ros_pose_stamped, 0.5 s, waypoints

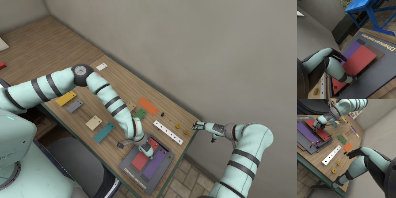R 554 -383 1025, 0 0 -100, 0 100 0, 81, tips 13 -10 103, 18 89 104, 3 90 105. L 348 -226 897, 1 -1 -100, 0 100 -1, 34, tips 12 -7 105, 12 -70 105, 5 -38 52. Base. Camera 220 -240 1599, 47 24 -85, 61 -79 11
right_pose: {position: {x: 0.5539, y: -0.3833, z: 1.0252}, orientation: {x: 0.001, y: 1.000, z: 0.000, w: 0.001}}
right_gripper: {position: 0.0806}
right_thumb: {thumb_x: 0.0127, thumb_y: -0.0105, thumb_z: 0.1033}
right_index: {index_x: 0.0178, index_y: 0.0891, index_z: 0.1042}
right_middle: {middle_x: 0.0034, middle_y: 0.0897, middle_z: 0.1053}
left_pose: {position: {x: 0.3478, y: -0.2259, z: 0.8974}, orientation: {x: 0.001, y: 1.000, z: -0.003, w: 0.004}}
left_gripper: {position: 0.0344}
left_thumb: {thumb_x: 0.0124, thumb_y: -0.0070, thumb_z: 0.1045}
left_index: {index_x: 0.0122, index_y: -0.0701, index_z: 0.1052}
left_middle: {middle_x: 0.0055, middle_y: -0.0380, middle_z: 0.0524}
base: {forward: 0.0000, left: 0.0000, turn_left: 0.000}

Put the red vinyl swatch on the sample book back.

right_pose: {position: {x: 0.5541, y: -0.3830, z: 1.0252}, orientation: {x: 0.001, y: 1.000, z: 0.000, w: 0.001}}
right_thumb: {thumb_x: 0.0126, thumb_y: -0.0103, thumb_z: 0.1033}
right_index: {index_x: 0.0178, index_y: 0.0890, index_z: 0.1043}
right_middle: {middle_x: 0.0034, middle_y: 0.0896, middle_z: 0.1053}
left_pose: {position: {x: 0.3477, y: -0.2260, z: 0.8856}, orientation: {x: 0.001, y: 1.000, z: -0.004, w: -0.001}}
left_gripper: {position: 0.0365}
left_thumb: {thumb_x: 0.0123, thumb_y: -0.0049, thumb_z: 0.1045}
left_index: {index_x: 0.0122, index_y: -0.0712, index_z: 0.1052}
left_middle: {middle_x: 0.0055, middle_y: -0.0380, middle_z: 0.0523}
base: {forward: -0.0001, left: 0.0000, turn_left: 0.000}
